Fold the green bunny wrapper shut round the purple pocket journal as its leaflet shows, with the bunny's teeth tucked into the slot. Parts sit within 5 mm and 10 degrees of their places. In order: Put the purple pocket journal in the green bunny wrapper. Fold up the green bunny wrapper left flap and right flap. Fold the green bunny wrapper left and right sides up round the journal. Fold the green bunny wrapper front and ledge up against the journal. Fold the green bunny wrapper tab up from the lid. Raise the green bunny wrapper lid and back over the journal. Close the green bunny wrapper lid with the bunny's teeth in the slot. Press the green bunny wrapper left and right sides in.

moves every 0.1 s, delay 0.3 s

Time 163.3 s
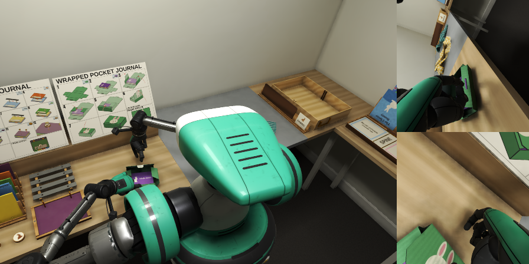C542 R454754477525584452461554575042t515508618i515585618m506544574r490540566l479539559e531692450 L447755431482586548413509451000t532422595i529390622m505460564r490462559l478462554e414695320

R502508486494500497500e493499495 L499516504505505502500
R502506487495500498500e497501498 L499513508502503501500
R502503490497500498500 L499506509501502501500
R502503491498500499500 L499502508
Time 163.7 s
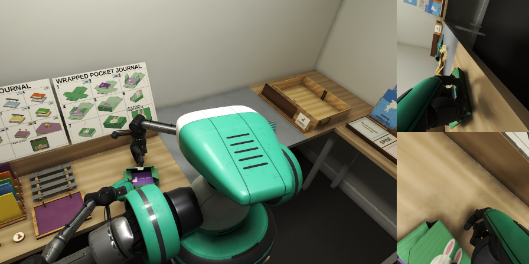C542 R455758472529579446464561570042t515508618i515585618m506544574r490540566l479539559e528691448 L447762432483580558408509461000t532422595i529390622m505460564r490462559l478462554e416698319

R502501491e505500506 L499499506
R502499491e507499508 L499499504
R501497492501500500500e510499507 L499499504
R502498493503500501500t500500499 L499499504
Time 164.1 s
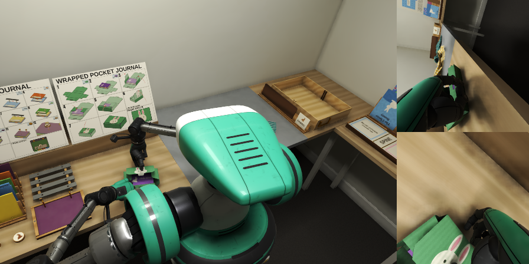C542 R456760467530577443465564568041t515508618i515585618m506544574r490540566l479539559e529692449 L446763435484579559408509463000t532422595i529390622m505460564r490462559l478462554e417701322

R502498494505500502500 L499499504
R502498494506500503500 L499499504
R502498494507500504500 L500499504
R502499494507500504500 L500499504
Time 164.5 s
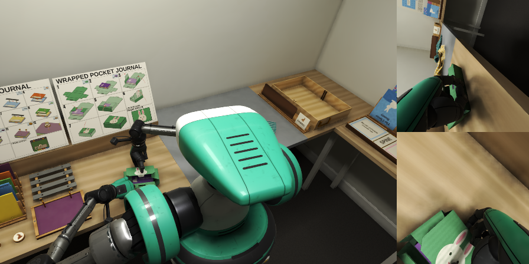C542 R457759465528580447464561571042t515508617i515586618m506544574r490540566l479539559e534692453 L446763437484579559408509463000t532422595i529390622m505460564r490462559l478462554e417703323

R502500494505500503500t500500501 L500499504i499500499
R501500496i500498500 L499500503
R500500498501500500500 L499500502
Ri500497500 Li498501500
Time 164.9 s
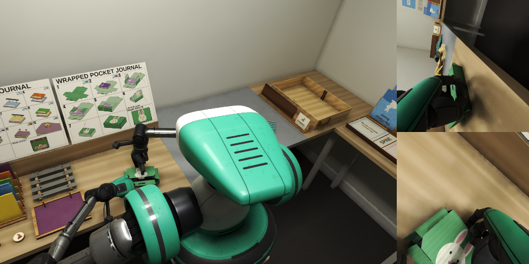C542 R457759463524586454461551576042t515508617i515587618m506544574r490540566l479539559e540693456 L446763439484579559408509463000t532422595i530390621m505460564r490462559l478462554e417704324

hold
Ri500496500
Li498502501
hold
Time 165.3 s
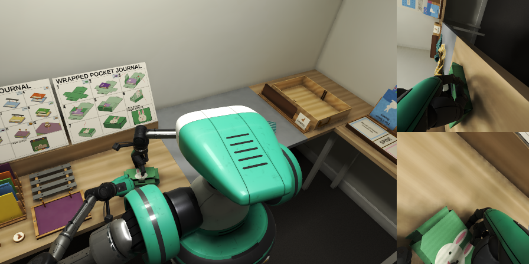C542 R457759462524586455461551577042t515508618i515587618m506544574r490540566l479539559e540693456 L445763439484579559408509463000t532422595i529390620m505460564r490462559l478462554e417704324

hold
Ri500497500 Li498502501
hold
R501500499501500500500 Li498501501
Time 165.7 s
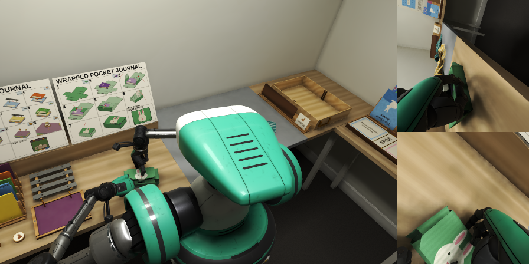C542 R457759462524586455461551577042t515508618i515586618m506544574r490540566l479539559e540693456 L445763439484579559408509463000t532422595i529391621m505460564r490462559l478462554e417704324

R501500499504500501500
R501500499506499501500 L500500501i498500501
R500500499504500501500 Li499499500
Ri501497501
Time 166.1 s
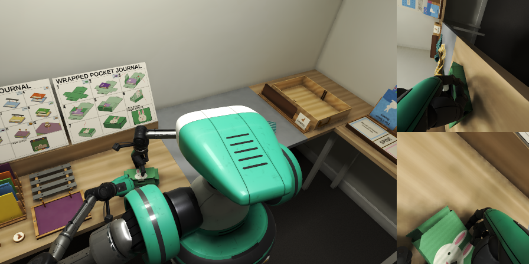C542 R457759462523588458460548578041t515508618i514586618m506544574r490540566l479539559e541693457 L445763439484579559408509463000t532422595i528391622m505460564r490462559l478462554e417704324

Li499499500
Ri501497500 Li499499500
hold
Li499500500
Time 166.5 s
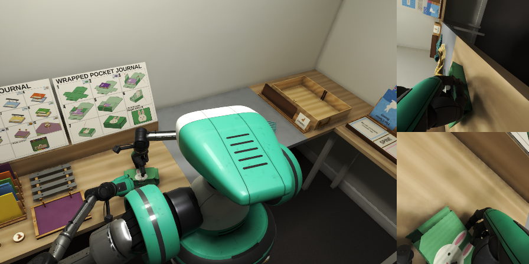C542 R457759462522589461460545580041t515508618i515585619m506544574r490540566l479539559e541693457 L445763439484579559408509463000t532422595i528390622m505460564r490462559l478462554e417704324

hold
R500500500501499500500i501498500
Ri501499500
R500500501502500500500
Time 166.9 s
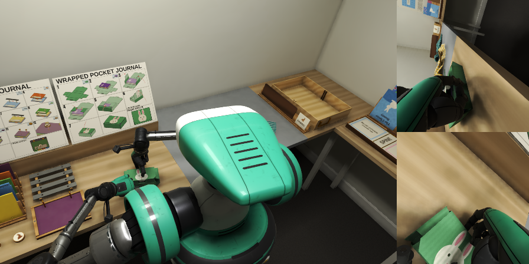C542 R457759462522589461460545580041t515508618i515584618m506544574r490540566l479539559e541693457 L445763439484579559408508463000t532422595i529389622m505460564r490462559l478462554e417704324

Li499500499
Ri500499500
Li500499499
Ri499499499 Li500501500
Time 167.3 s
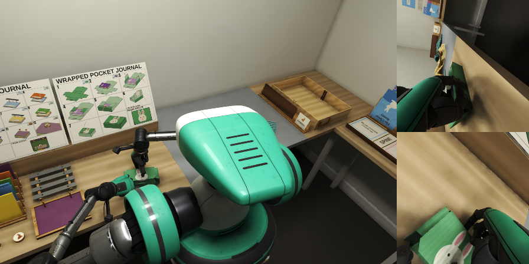C542 R457759463522590463460543580041t515508618i516585619m506544574r490540566l479539559e541693457 L445763439484579559408509463000t532422595i528389621m505460564r490462559l478462554e417704324

hold
Ri499500499
hold
Li499502501
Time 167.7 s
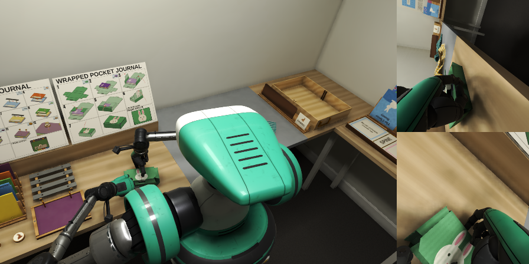C542 R457759463523590463460543580041t515508618i515585618m506544574r490540566l479539559e541693457 L445763439484579559408509463000t532422595i529389620m505460564r490462559l478462554e417704324

hold
Ri500499501
hold
L499499501i499501501
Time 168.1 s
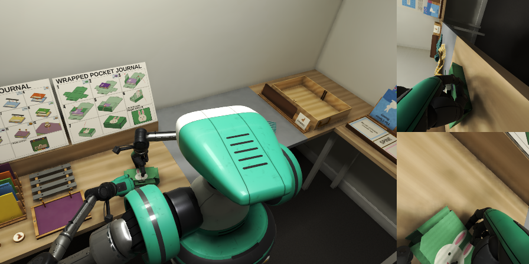C542 R457759463523590463459543580042t515508618i514586618m506544574r490540566l479539559e541693457 L445763439484579559408509463000t532422595i529390621m505460564r490462559l478462554e417704324

L499499502
Ri501498500 L500500502
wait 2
R501500499503500501500
R501501499505500501500
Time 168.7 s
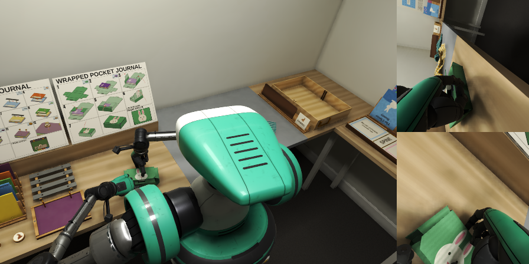C542 R457759463522590463460543581042t515508618i515586618m506544574r490540566l479539559e541693457 L445763440484579559408509463000t532422595i529391622m505460564r490462559l478462554e417705325

R500501499506500501500 Li499500500
R500501499505500501500
R500500499503500501500
R500500499
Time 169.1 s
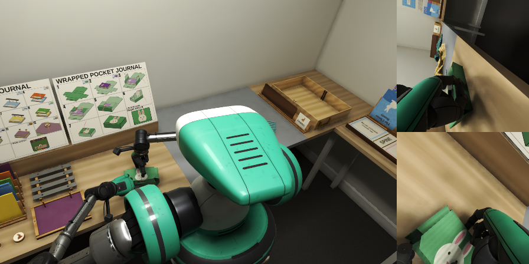C542 R457760463521592467459539583041t515508618i515585618m506544574r490540566l479539559e542693458 L445763440484579559408509463000t532422595i529391622m505460564r490462559l478462554e417705325

hold
hold
R500501499504500500500 Li499499499
R501501499508500501500e500496501
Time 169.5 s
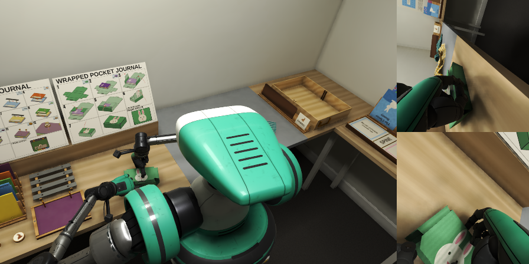C542 R457760462520594471459535584041t515508618i515585618m506544574r490540566l479539559e542693458 L445763440484579559408509463000t532422595i529391622m505460564r490462559l478462554e417705325

R501501498509500501500
R501502499508500501500
R500502499505500501500 Li499500500
hold
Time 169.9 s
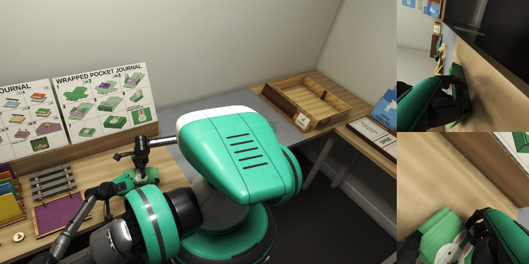C542 R457760463519596480458527587041t515508618i515585618m506544574r490540566l479539559e542691458 L445763440484579559408509463000t532422595i529390621m505460564r490462559l478462554e417705325

Ri500500499 L500499500i500501501
R501502500
Ri500501500 L499499499
R501502500499500500500 L496498494500501500500
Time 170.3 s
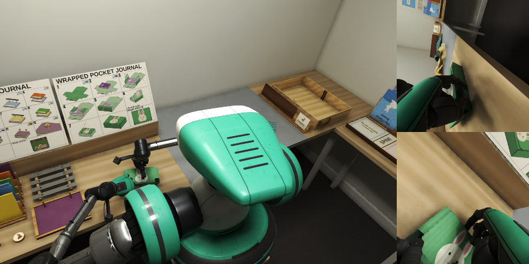C542 R457760462518597484458523588041t515508618i515584618m506544574r490540566l479539559e542691458 L445763440484579559408509463000t532422595i528390621m505460564r490462559l478462554e417705325

R500502501498500500500t501500499 L491495488500502500500i501499500
R500501502497500500500 L482495487500502500500
R501498502 L474495490
R504487504500499501500 L469497493
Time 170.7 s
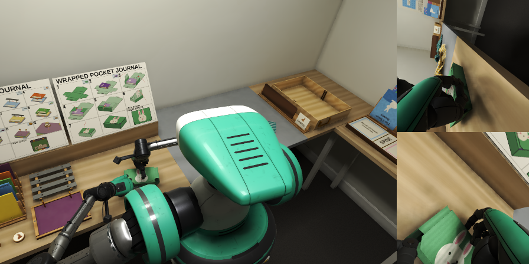C542 R457760462518597482458524588042t515508617i515586618m506544574r490540566l479539559e543691458 L444762437485579559407509464000t532422595i528391622m505460564r490462559l478462554e416702323

R509477505503497503500t500500501 L468498497499501499500e497493498
R517475505507494506500 L469500502499500497500
R524479506510492509500e540488516 L471501506498499494500
R526486505511492511500e544491514 L478503508496498492500
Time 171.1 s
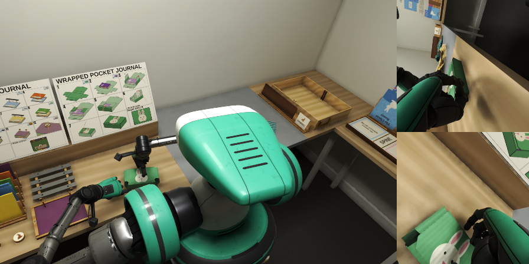C542 R459755464517597483456523587042t516508617i515586618m506544574r490540566l479539559e546690461 L431761433486580559407509465000t532422595i529390622m505460564r490462559l478462554e415697320

R525492504512492511500 L485505511496498491500
R523497503512491511500 L491506512496498490500
R520499503512491511500 L495505512496498490500
R518504502512492511500 L498506512495498491500
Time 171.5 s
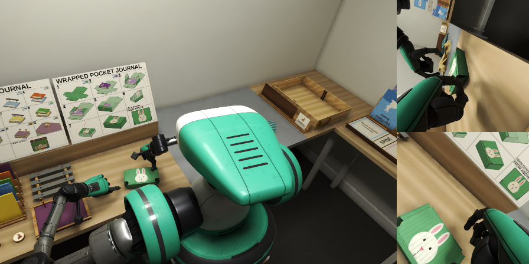C542 R469749467502600501444501583042t516508618i515586618m506544574r490540566l479539559e564686467 L421762436494583555409518463000t532422595i529390622m505460564r490462559l478462554e416703325

R515508502512492511500 L499507513495498491500
R510515501512493511500 L500508516496498490500
R506521500512494511500 L502509518496498490500
R500524499509495508500e506517493 L504507517497498493500
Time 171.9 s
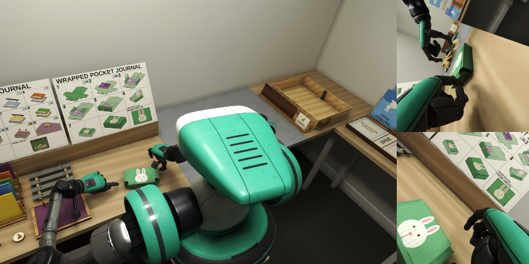C542 R476750470484597518435476572042t516508618i515586618m506544574r490540566l479539559e579689468 L420765441506586550414530459000t532422595i529390622m505460564r490462559l478462554e418709333

R496523499505497505500e498513495 L505505514499499497500
R496514499 L503503507
L501501502500500500500
hold
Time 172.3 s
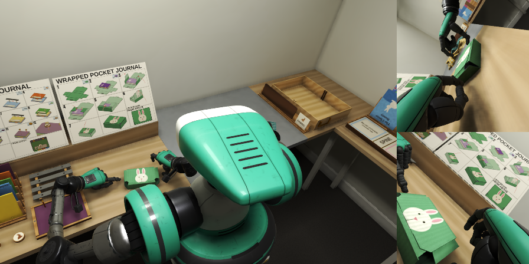C542 R476759470471591529434459563042t516508618i515586618m506544574r490540566l479539559e583696465 L421768449515587547418537456000t532422595i529390622m505460564r490462559l478462554e420714343

hold
R496500502 L505500498500498500500
R491500502500499500500 L511500497500497500500
R490499501 L511499498500498500500
R491497499 L509499500
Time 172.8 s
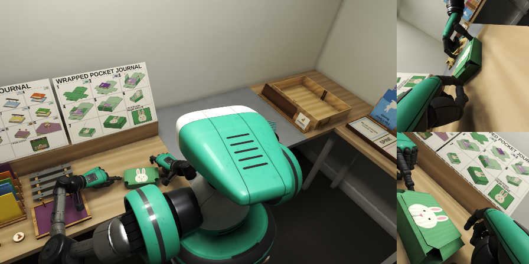C542 R476761470470591529435459563042t516508618i515586618m506544574r490540566l479539559e582697464 L422769449515587547418538456000t532422595i529390622m505460564r490462559l478462554e420714343

R493498499 L506499501
R494499499 L505499501
L503500500
Li500500499
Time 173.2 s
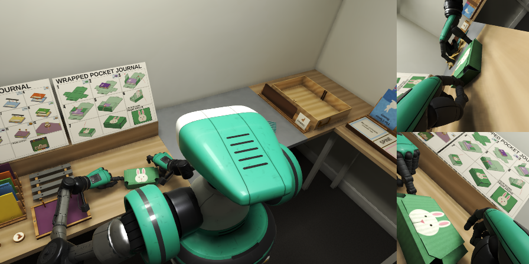C542 R472760470470591528434459563042t515508618i515586618m506544574r490540566l479539559e579697465 L426768449513587547420537454000t532422595i529390622m505460564r490462559l478462554e421714341

hold
Rt500500499
hold
hold
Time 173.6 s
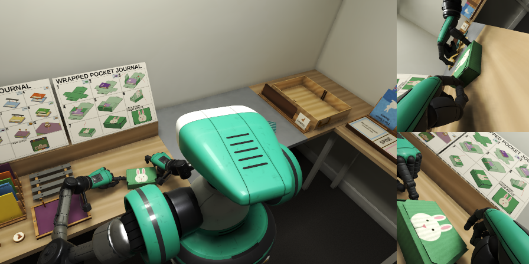C542 R471760470470591528434459563042t515508618i515586618m506544574r490540566l479539559e578698464 L427768449514587547420538454000t532422595i529390622m505460564r490462559l478462554e421714340

R499500500
R497500500t500500501
hold
hold
hold
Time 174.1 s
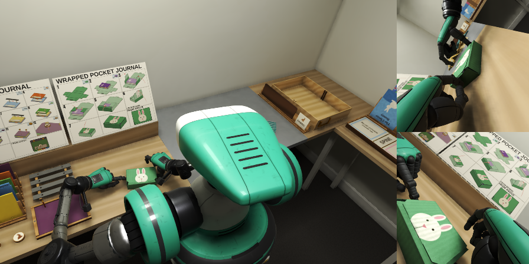C542 R470760470470591528434459563042t515508617i515586618m506544574r490540566l479539559e577698464 L427768449514587547420538454000t532422595i529390621m505460564r490462559l478462554e421714340

R503499500 L498499500
R506498501 L495499499
R511498502 L490498498
R515497502e513494501 L486496498
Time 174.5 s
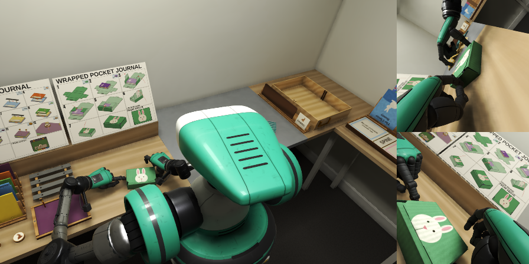C542 R470760470470591528434459563042t515508618i515586618m506544574r490540566l479539559e578698464 L427768449514587547420538454000t532422595i529390621m505460564r490462559l478462554e421714340

R516495502500501500500 L486495498
R514494502 L487494497
R509496501500500500500 L492496498
hold
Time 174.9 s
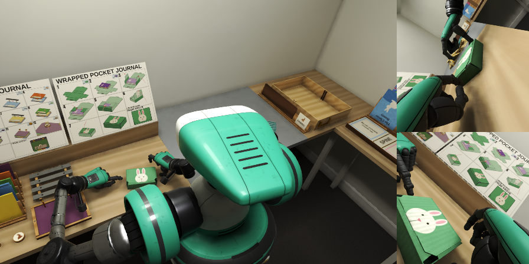C542 R476759471470591529434458563042t515508618i515586618m506544574r490540566l479539559e583696465 L422767448514587547420538454000t532422595i529390621m505460564r490462559l478462554e420713341

hold
R500500500
R499500500 L502500500
R494503499 L507502501
R488505497 L512505502
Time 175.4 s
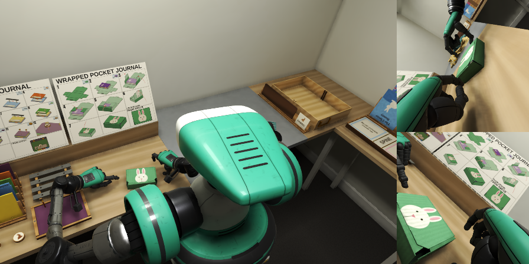C542 R478758471470591529434458563042t515508618i515586618m506544574r490540566l479539559e586695465 L420766448514587547420538454000t532422595i529390621m505460564r490462559l478462554e420713341

R485505497 L514505502e500501499
R486503498 L513504502e500499499
R490502499 L509502502
R493500499 L507500501
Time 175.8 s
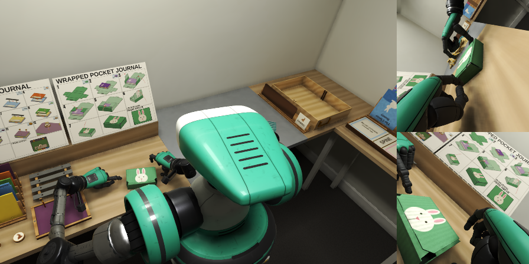C542 R474760470470591529434458563042t515508618i515586618m506544574r490540566l479539559e581697465 L424768448514587547420538454000t532422595i529390621m505460564r490462559l478462554e420713341

R496500499 L504500500
R498499499
hold
R500500500
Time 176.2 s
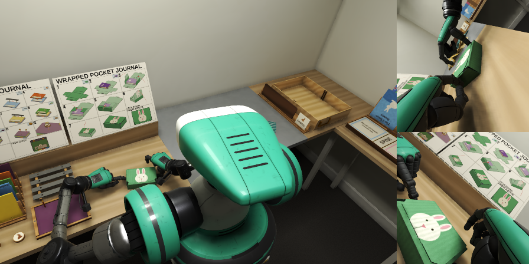C542 R470760470470591529434458563042t515508618i515586618m506544574r490540566l479539559e578698464 L427768449514587547420538454000t532422595i529390621m505460564r490462559l478462554e420714341

Rt500500499
R501500500
hold
hold
R501499500
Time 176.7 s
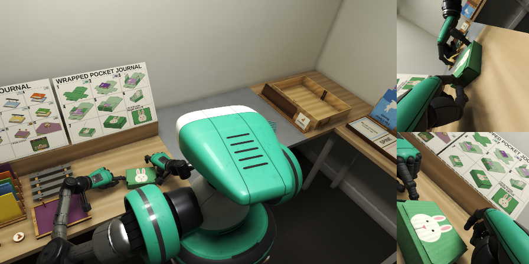C542 R470760470470591529434458563042t515508617i515586618m506544574r490540566l479539559e578698464 L427768449514587547420538454000t532422595i529390621m505460564r490462559l478462554e420714341

L499499500
hold
R501500500
hold
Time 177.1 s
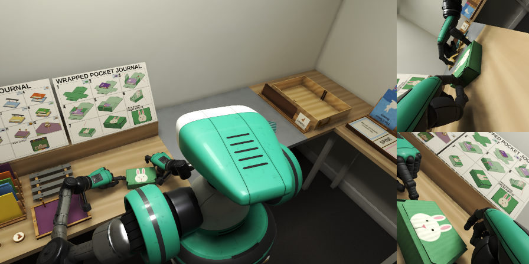C542 R471760470470591529434458563042t515508617i515586618m506544574r490540566l479539559e578698464 L427768449514587547420538454000t532422595i529390621m505460564r490462559l478462554e420713341

hold
R501500500 L499500499
hold
R502500500 L499500500
R503499500 L497499500
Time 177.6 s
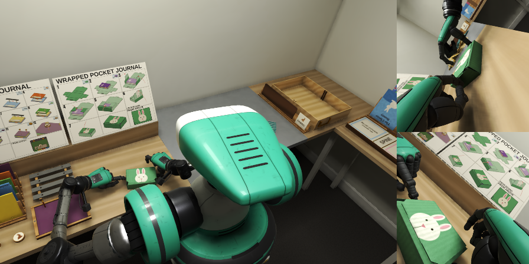C542 R471760470470591529434458563042t515508617i515586618m506544574r490540566l479539559e578698464 L427768449514587547420538454000t532422595i529390621m505460564r490462559l478462554e420713341

R508498501e506495502 L493498499
R512496502 L489496498
R515495503 L487494497
R515494502 L486494497
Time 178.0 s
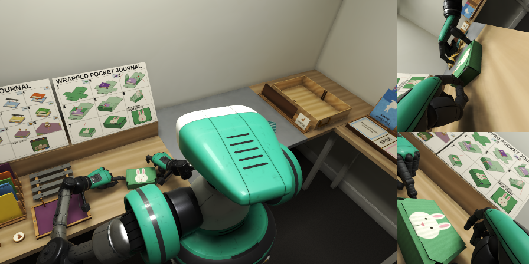C542 R472760470470591529434458563042t515508617i515586618m506544574r490540566l479539559e580697465 L425768449514587547420538454000t532422595i529390621m505460564r490462559l478462554e420713341

R509496501 L491496498
R503498501
hold
hold
